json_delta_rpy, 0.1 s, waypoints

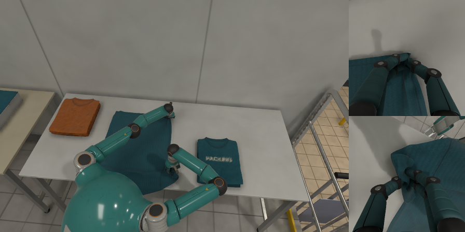R 419 -95 44, -1 -1 -100, -83 56 0, 0, tips 0 -9 146, 12 4 146, -12 5 147. L 800 195 22, 42 24 -88, 34 -93 -9, 0, tips 0 6 146, 12 -5 148, -12 -9 146. Base. Camera -170 -452 1332, 57 35 -74, 56 -83 4

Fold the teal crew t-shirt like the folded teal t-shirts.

{"right": {"position": {"x": 0.3, "y": 0.0, "z": 0.0}, "rotation": {"roll": 0.0, "pitch": 0.0, "yaw": -0.4}, "thumb": {"thumb_x": 0.0, "thumb_y": 31.8, "thumb_z": -20.5}, "index": {"index_x": 0.0, "index_y": -22.3, "index_z": -12.8}, "middle": {"middle_x": 0.0, "middle_y": -26.4, "middle_z": -15.5}}, "left": {"position": {"x": 0.2, "y": 0.9, "z": -2.0}, "rotation": {"roll": -0.8, "pitch": 0.2, "yaw": -0.6}, "thumb": {"thumb_x": 0.0, "thumb_y": -30.5, "thumb_z": -20.3}, "index": {"index_x": 0.0, "index_y": 27.7, "index_z": -15.9}, "middle": {"middle_x": 0.0, "middle_y": 24.0, "middle_z": -12.0}}}
